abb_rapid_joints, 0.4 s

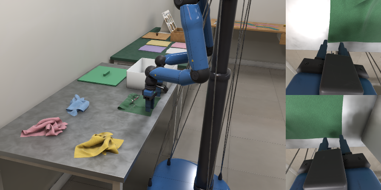R joints -30 -24 108 0 -84 22, 252 -116 843, 0 0 -100, 15 -99 0, 39. L joints -26 -26 110 0 -84 17, 247 134 845, 0 0 -100, -16 -99 0, 39. Torso joints 817. Base. Camera -140 1739 1612, 24 -89 -38, -96 -27 4
T_ROB_R: MoveAbsJ [-30.5,-24.1,108.3,-0.2,-84.1,22.0], vmax, fine, tool0;
T_ROB_R: g_MoveTo 38.8;
T_ROB_L: MoveAbsJ [-26.4,-26.0,109.8,-0.1,-84.1,17.1], vmax, fine, tool0;
T_ROB_L: g_MoveTo 38.9;
Set_torso [817.0];
Set_base [0.0,0.0,0.0];

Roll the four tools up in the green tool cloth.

T_ROB_R: MoveAbsJ [-32.0,-25.7,107.4,-0.2,-81.7,32.0], vmax, fine, tool0;
T_ROB_R: g_MoveTo 34.3;
T_ROB_L: MoveAbsJ [-28.3,-27.2,108.4,0.2,-81.2,27.3], vmax, fine, tool0;
T_ROB_L: g_MoveTo 34.2;
